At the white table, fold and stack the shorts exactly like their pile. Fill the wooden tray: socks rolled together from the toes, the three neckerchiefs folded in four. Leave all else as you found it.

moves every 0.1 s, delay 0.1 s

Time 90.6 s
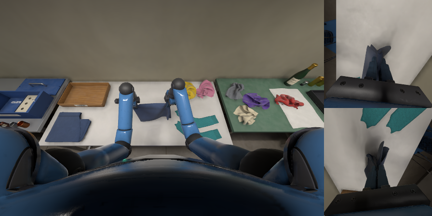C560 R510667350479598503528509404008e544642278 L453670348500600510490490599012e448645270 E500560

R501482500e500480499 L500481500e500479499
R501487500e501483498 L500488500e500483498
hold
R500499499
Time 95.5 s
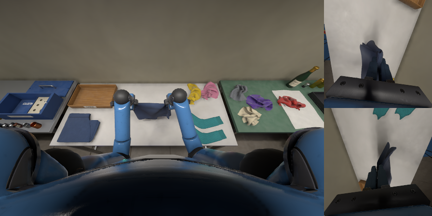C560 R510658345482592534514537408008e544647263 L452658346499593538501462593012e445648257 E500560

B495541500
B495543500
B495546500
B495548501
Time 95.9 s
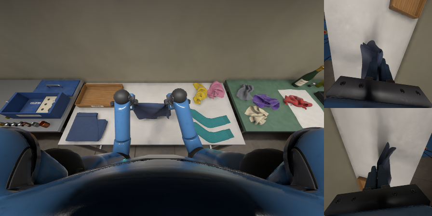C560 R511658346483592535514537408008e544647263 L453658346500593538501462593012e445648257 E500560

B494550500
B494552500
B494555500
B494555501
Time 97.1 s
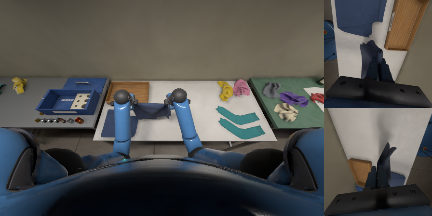C560 R511658346483592535514537408008e543647263 L453658346500593538501462593012e445648258 E500560

B493555500
B494554500
B494552500
B494551500
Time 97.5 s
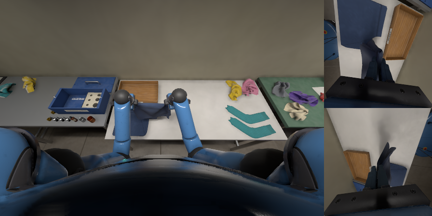C560 R511658345483592535514537408008e544647263 L453658346500593538501462593012e445648257 E500560

B494548500
B495546500
B495544500
B496541500
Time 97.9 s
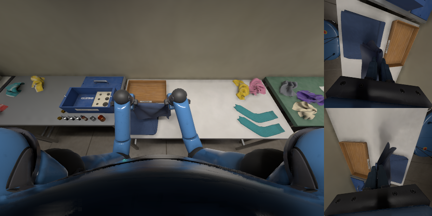C560 R511658346483592535514537408008e544647263 L453658346500593538501462593012e446648257 E500560

B496537500
B496535501
B496532500
B497528500
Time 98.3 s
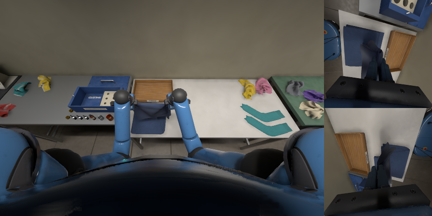C560 R511658345483592534514537408008e545647263 L453658346500593537501463593012e446648257 E500560

B497524500
B498520500
B498517500
B498513500
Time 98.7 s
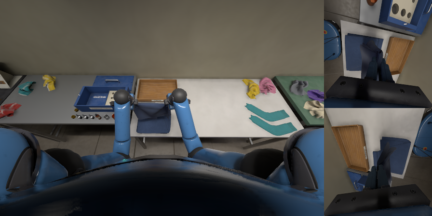C560 R511658346483592535514537408008e546647263 L453658346500593538501462593012e448648258 E500560

B499509500
B500505500
hold
hold
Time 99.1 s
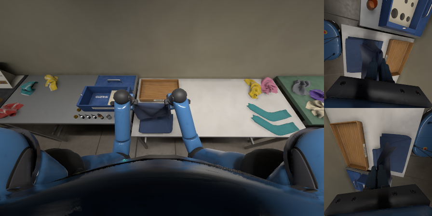C560 R511658346483592535514537408008e547647263 L453658346500593538501462593012e448648258 E500560

hold
hold
hold
hold
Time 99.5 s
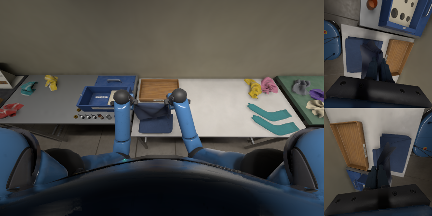C560 R511658345482592534514537408008e546647263 L452658346500593537501463593012e447648257 E500560

hold
hold
hold
hold
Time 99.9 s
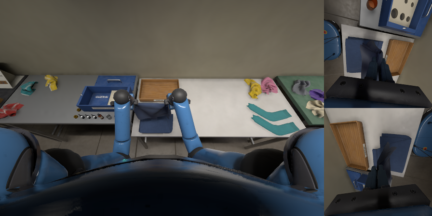C560 R511658345483592535514537408008e546647263 L453658346500593538501462593012e448648258 E500560

hold
hold
hold
hold
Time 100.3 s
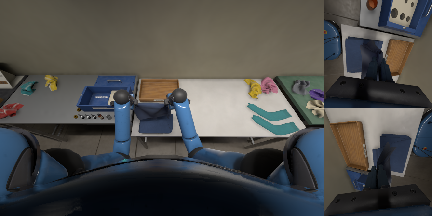C560 R511658345483592535514537408008e546647263 L453658346500593538501462593012e448648258 E500560

hold
R501499502 L501499502
R501500505499500500500 L501499505499500500500
R502500509 L502500509
R503500514 L503500514
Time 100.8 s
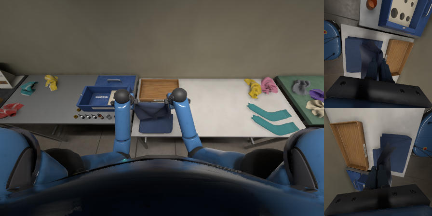C560 R511658347483593534514536408008e546646265 L453658347500593537501463593012e448648260 E500560

R504500518 L503500518499500500500
R505500521499501500500 L504500521
R505501523 L505500523
R505500525 L505500525500500500500
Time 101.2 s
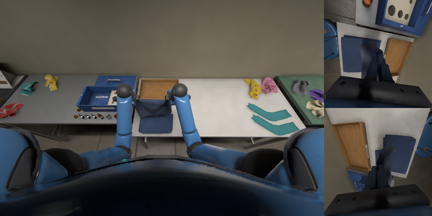C560 R513659355483593532513535407008e545644272 L455659356500594535501465594012e449646269 E500560

R506500527500500500500 L505500527499500500500
R506500528499500500500 L506500528
R506501528 L506500529
R506501528 L505500529500500500500
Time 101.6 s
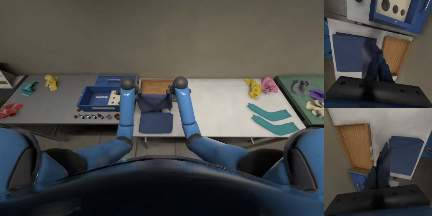C560 R515659368483594531514533407008e544640282 L457659368500594534501466594012e450642279 E500560

R506500527500500500500 L505500527499500500500
R506499525 L505500526
R505500523499501500500 L505500524500500500500
R505500521 L504499521500500500500
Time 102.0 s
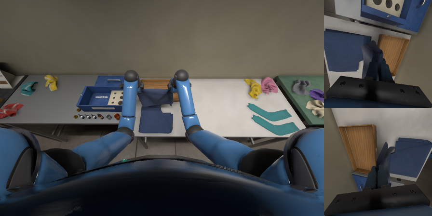C560 R518660379483594530514533406008e544635291 L459660380500595532501468595012e452637289 E500560

R504499518 L504499518499500500500
R503499515500500500500 L503499515
R503500510 L502499510
R502499506 L501499505500501500500
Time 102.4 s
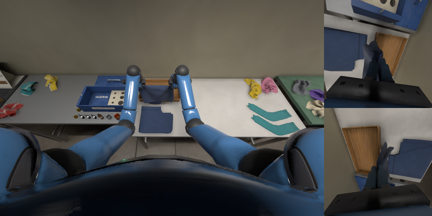C560 R519660387483594529513531406008e544631296 L461660388500595531500469595012e453633295 E500560

R501499502500500500500
L500498500500500500500
hold
hold
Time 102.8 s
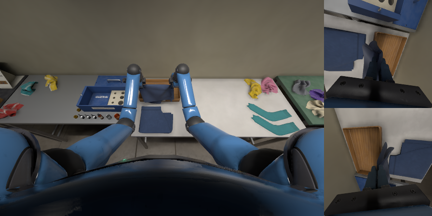C560 R519660388483594529513531406008e544631297 L461660389500595531501469595012e453632296 E500560

hold
L500500499
R500501498 L500501498
R500503496501501500500 L500503496502500500500
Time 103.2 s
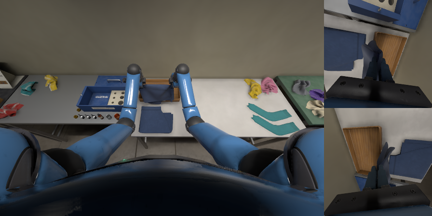C560 R519660388483594528513531406008e544631297 L461660389500595531501469595012e453632296 E500560

R500506493502501500500 L500506493
R500509491502500500500 L499509490502500500500
R500512488502500500500 L499512488502500500500
R500514487502500500500 L500514487502500500500
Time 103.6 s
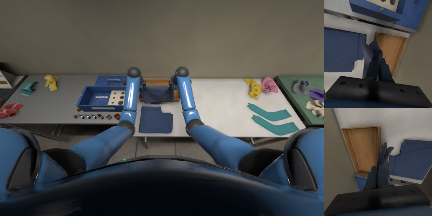C560 R519664385483594531513533406008e545635292 L461664386500594534501466594012e452636290 E500560

R500515486502500500500 L500515486502500500500
R500515486502500500500 L500516486502500500500
R500516486502500500500 L500516486502500500500
R500515486503500500500 L500515486502500500500
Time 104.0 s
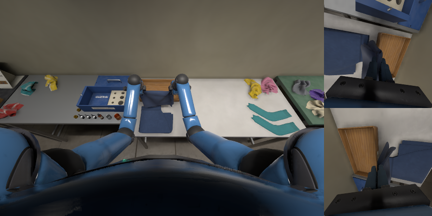C560 R519671379483593533513536407008e546639284 L461671380500593536501464593012e451641282 E500560

R500514485503500500500 L500514485503500500500
R500514485504500500500 L500514485504500500500
R500514485505500500500 L500514485505500500500
R500514484505500500500 L499514484505500500500
